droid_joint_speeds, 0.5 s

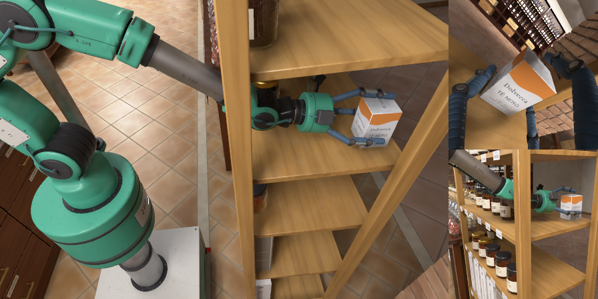R joints 4 -25 79 74 0 -28 90, 882 -64 72, 98 -7 -16, 16 -1 99, 110. Torso joints 215. Camera 501 -580 556, -2 69 -72, 99 -7 -9

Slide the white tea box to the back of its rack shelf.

[0.00, -0.24, 0.02, 0.25, 0.00, -0.04, 0.00, 0.14, 0.000]
